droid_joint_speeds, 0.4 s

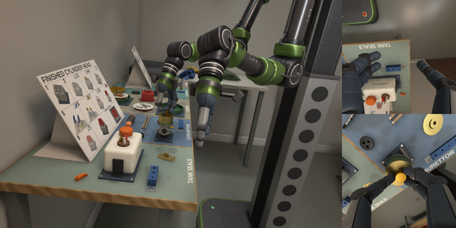R joints -43 20 74 9 -59 165, 482 174 120, -4 -5 -100, -56 -82 7, 15, tips 0 -16 144, 12 17 146, -12 16 146. L joints 37 -4 113 -27 -79 -139, 371 502 176, 0 0 -100, 17 99 0, 68, tips 0 43 145, 12 -42 147, -12 -42 147. Torso joints 808. Base. Camera 443 1057 426, 2 -94 -34, -99 -5 9

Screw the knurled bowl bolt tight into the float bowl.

[0.07, 0.05, -0.08, 0.50, -0.20, -0.92, 0.86, 0.000, 0.000, 0.000, 0.000, 0.000, 0.000, 0.000, 0.000, 0.000, 0.00, 0.00, 0.00, 0.00, 0.00, 0.00, 0.45, 0.000, 0.000, 0.000, 0.000, 0.000, 0.000, 0.000, 0.000, 0.000, 0.000, 0.000, 0.000, 0.000]
